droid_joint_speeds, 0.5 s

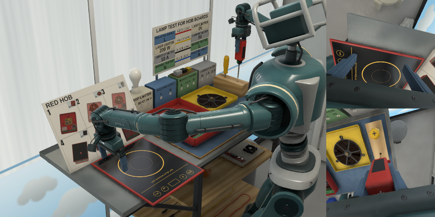R joints 91 84 -71 65 -99 109 -1, 362 -653 270, -2 0 -100, -34 -94 1, 42. L joints 93 45 -107 62 110 -78 -97, 558 339 122, -6 -17 -98, 94 -35 0, 110. Torso joints 456. Base. Camera -119 1390 986, 37 -81 -46, -91 -41 0

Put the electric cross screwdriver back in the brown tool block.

[-0.09, 0.04, -0.04, 0.04, 0.06, -0.11, 0.02, 0.71, 0.00, 0.00, 0.00, 0.00, 0.00, 0.00, 0.00, 0.00, 0.000, 0.000, 0.000, 0.000]
